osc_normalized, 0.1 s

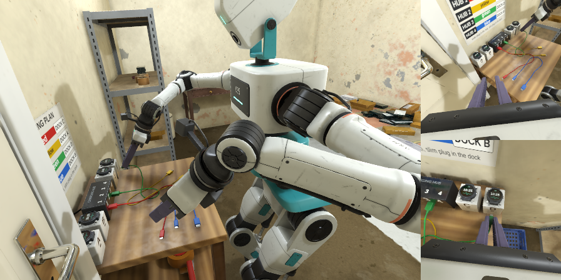R 590 -193 49, 55 5 -83, 9 -100 0, 11. L 408 297 182, 56 -43 -71, -61 -79 0, 25. Base. Camera 347 692 511, -13 -90 -41, -98 17 -7

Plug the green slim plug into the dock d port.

[0.021, 0.001, 0.001, 0.000, 0.000, 0.000, 1.00, 0.000, 0.000, 0.000, 0.000, 0.000, 0.000, 0.61, 0.000, 0.000, 0.000]
